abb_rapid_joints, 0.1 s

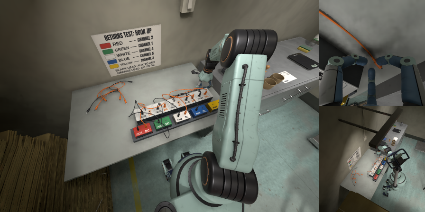R joints 30 42 81 2 54 44, 470 -293 882, -9 0 -100, 26 -97 -2, 24, tips 0 -20 132, 17 10 133, -17 9 133. Torso joints 268. Base. Camera 39 189 1503, 51 -17 -85, -31 -95 0
MoveAbsJ [29.7,42.0,81.4,1.9,53.5,44.2], vmax, fine, tool0;
g_MoveTo 23.8;
Set_thumb [0.0,-19.8,132.2];
Set_index [17.2,10.1,132.5];
Set_middle [-17.5,9.5,132.7];
Set_torso [268.3];
Set_base [0.0,0.0,0.0];

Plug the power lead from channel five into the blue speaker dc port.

MoveAbsJ [29.4,43.4,81.9,1.9,51.7,44.5], vmax, fine, tool0;
g_MoveTo 24.0;
Set_thumb [0.0,-19.9,132.2];
Set_index [17.0,10.4,132.7];
Set_middle [-17.8,9.5,132.9];
